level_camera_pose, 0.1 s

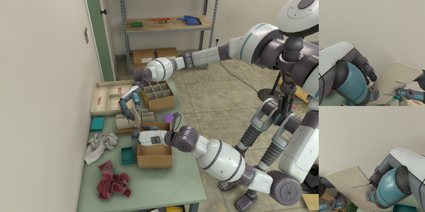R -140 791 808, 30 46 -83, -94 0 -34, 0, tips 21 48 152, 30 66 154, 6 67 154. L -97 793 715, -41 46 79, 89 -1 46, 17, tips 21 -40 153, 30 -77 155, 6 -77 154. Base. Camera 1084, -1 67 74, 100 1 0
R465698452530546417406500466000t500500500i500500500m500500500 L476698429459546579589499546017t500500500i500500500m500500500 B500500500

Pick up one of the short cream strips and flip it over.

Rt503521492i499486494m500493497 L474698432459546579588499547017t500500501
